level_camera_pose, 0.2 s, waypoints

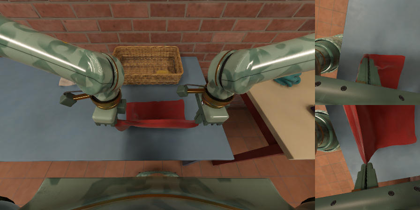R 147 343 168, -1 100 -1, -2 1 100, 2. L -155 342 166, -20 98 -1, 0 1 100, 2. Base. Head 0 56. Camera 495, 0 83 56, 100 0 0
R537586292499600499498501600002 L461585292480598499500501600002 B500500500 E500500

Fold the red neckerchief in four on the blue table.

R537586292500600499498501600000 L461585291479598499500501600001
